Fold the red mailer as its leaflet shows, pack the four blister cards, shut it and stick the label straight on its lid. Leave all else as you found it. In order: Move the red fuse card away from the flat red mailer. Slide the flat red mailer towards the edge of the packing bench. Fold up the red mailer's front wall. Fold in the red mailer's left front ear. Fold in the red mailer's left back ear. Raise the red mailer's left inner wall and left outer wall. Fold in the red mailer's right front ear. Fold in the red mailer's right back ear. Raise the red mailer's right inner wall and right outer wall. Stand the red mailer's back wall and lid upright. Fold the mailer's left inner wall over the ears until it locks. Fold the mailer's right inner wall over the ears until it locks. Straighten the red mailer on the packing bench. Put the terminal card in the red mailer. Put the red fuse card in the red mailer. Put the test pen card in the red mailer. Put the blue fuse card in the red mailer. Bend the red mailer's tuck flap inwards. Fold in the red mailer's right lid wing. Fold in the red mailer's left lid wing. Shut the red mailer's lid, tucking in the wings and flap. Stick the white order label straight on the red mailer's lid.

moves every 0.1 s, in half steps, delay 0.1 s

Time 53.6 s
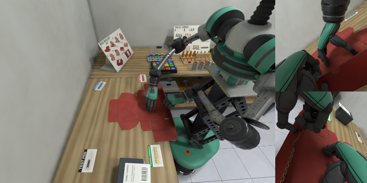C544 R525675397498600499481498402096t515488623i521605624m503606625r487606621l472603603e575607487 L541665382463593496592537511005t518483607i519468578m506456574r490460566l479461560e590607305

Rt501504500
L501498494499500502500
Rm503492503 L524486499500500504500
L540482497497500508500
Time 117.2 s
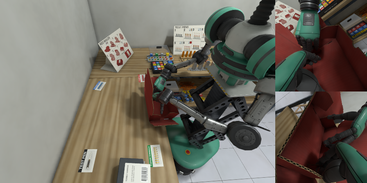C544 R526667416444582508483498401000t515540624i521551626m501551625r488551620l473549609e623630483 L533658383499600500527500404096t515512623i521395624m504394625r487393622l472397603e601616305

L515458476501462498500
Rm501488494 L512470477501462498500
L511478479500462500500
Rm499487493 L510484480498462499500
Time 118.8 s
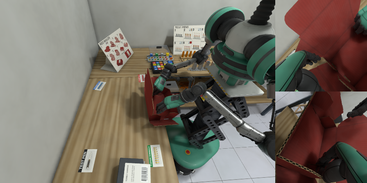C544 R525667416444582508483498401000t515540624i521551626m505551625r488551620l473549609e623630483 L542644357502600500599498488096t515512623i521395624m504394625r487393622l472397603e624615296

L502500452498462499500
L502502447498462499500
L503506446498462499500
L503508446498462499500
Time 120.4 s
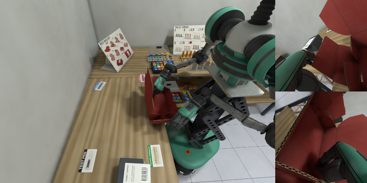C544 R525667416444582508483498402000t516540623i521552626m505551625r488550620l473549609e623630483 L554660354473595483577532555096t515512623i520391623m504394625r487393622l472397603e643627314

Rt510540474m500487492r500497499 L493504545498500499500i502506502
L489502533495488504500
Rm501488493 L483498527494482506500
Ri497470483m503491495r501497499 L484498525494480506500
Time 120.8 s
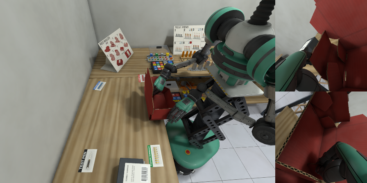C544 R525667416444582508483498402000t516541623i521552626m502551624r487550621l473549609e623631483 L552660363472594479574535558096t515512623i522398625m504394625r487393622l472397603e640632325

L488500519495486504500i500499500
Lt501500500i500498500
Rt509540475m500488493 Li499498499
Rm500487492
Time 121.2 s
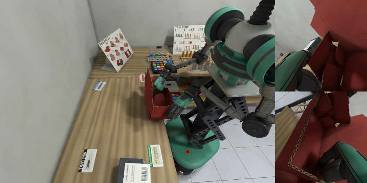C544 R525667417444582508483498402000t517541623i521552626m506551625r488550621l473549609e623630483 L551660366472592474568538562096t514512623i522396625m504394625r487393622l472397603e638633330

hold
Lt501500500i500495498
Rm503492496 Li500494498
Li500493497
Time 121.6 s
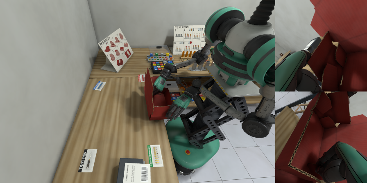C544 R525667416444582508483498402000t516541623i521552626m501551624r488550621l473549609e623630483 L550660366472593474568538562096t515512623i521398625m504394625r487393622l472397603e638633330

Li500494498
Ri497469483m502490494 Lt501500500
Li500496498
Lt503491502i501500500m500509500r500506500l500506503
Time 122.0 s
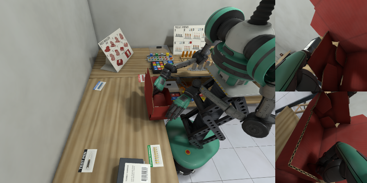C544 R525667416444582508483498402000t516541623i521552626m503551625r488550621l473549609e623630483 L550660366472593474568538562096t515512623i521392623m504394625r487393622l472397603e638633330

Lt505474502i500499499m500510500r500507500
Lt506459502i500501500r500507500
L497500501t505454497i500494497r500505500
Lt504457491i501492496
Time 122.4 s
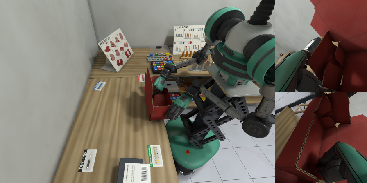C544 R525667416444582508483498402000t516541623i521552626m502551624r488550621l473549609e623630483 L551660366472593474568538562070t520485626i521396625m504403625r487401622l473405607e638633330

Lt505459485
Lt504471486
Lt501493496
Lt497524508
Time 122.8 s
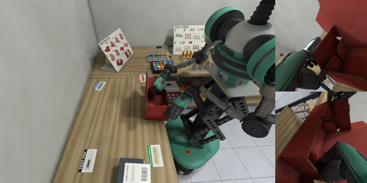C544 R525667417444582508483498402000t516541623i521552626m502551624r488549621l473549609e623630483 L550660366472593474568538562028t524440613i522391623m504403625r487403622l473405607e637633330

Lt497532512
Rt508540476i497468482r500499500 Lt499525509l499498499
Lt500512503
hold
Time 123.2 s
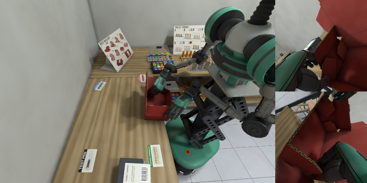C544 R525667417444582508483498402000t516541623i521552626m502550624r488549621l473549609e623630483 L550660366472593474568538562057t522470624i522391623m504403625r487403622l473405607e637633330

hold
hold
Lt499510500i500497499
Lt501495500i500498499
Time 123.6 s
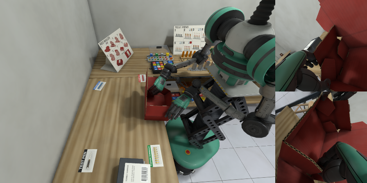C544 R525667417444582508483498402000t516541623i521552626m502550624r488549621l473549609e623630483 L550660366472593474568538562060t522472624i522391623m504403625r487403622l473406607e637633330

Lt502473495i500502501
Lt501471495i500505502
Lt502479495i500509502
Lt501496499i500506502
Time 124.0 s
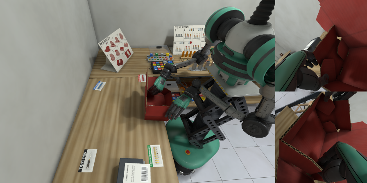C544 R525667417444582508483498402000t516541623i521552626m502550624r488549621l473549609e623630483 L550660366472593474568538562038t523451621i521393624m504403625r487403622l473406607e637633330

Lt501502501
Lt500504501i501502500
Lt500503501
Rt507539476i497467481m503490495r500498500
Li500502500
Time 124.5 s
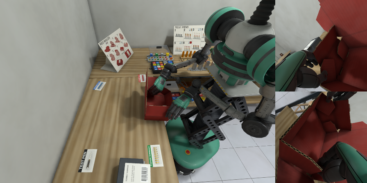C544 R525667417444582508483498402000t516541623i521552626m502550624r488549621l473549609e623631483 L550660366472593474568538562035t523451621i522400625m504403625r487403622l473406607e637633330

Li500503501
L498496499i500504501
R501518498508500495500m498489494r500497499 L500482493
R501520498513500494500 L501470484
